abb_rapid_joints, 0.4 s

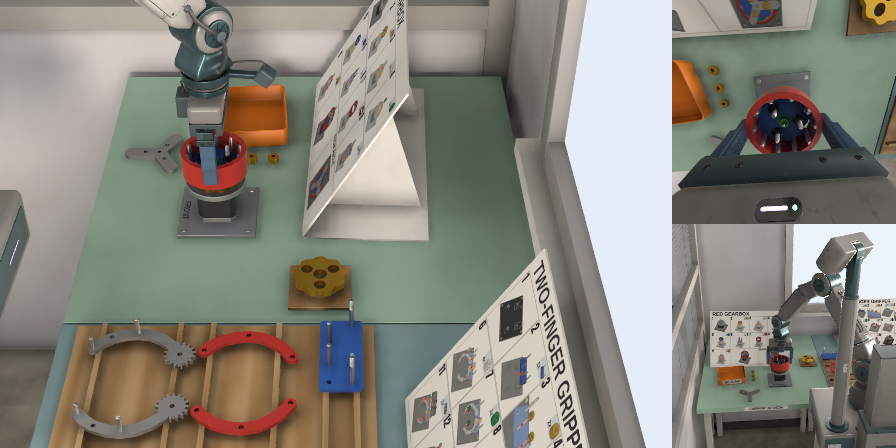R joints -41 34 1 107 -1 38 42, 430 328 109, 1 0 -100, 1 -100 0, 98. Torso joints 497. Base. Camera 631 -1023 1104, -1 77 -64, 100 1 0
MoveAbsJ [-40.8,34.3,1.1,107.3,-1.1,37.9,41.9], vmax, fine, tool0;
g_MoveTo 97.6;
Set_torso [496.7];
Set_base [0.0,0.0,0.0];

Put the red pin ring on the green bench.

MoveAbsJ [-40.5,27.9,1.2,107.7,-0.9,43.8,41.7], vmax, fine, tool0;
g_MoveTo 89.6;
Set_base [0.0,0.1,0.0];
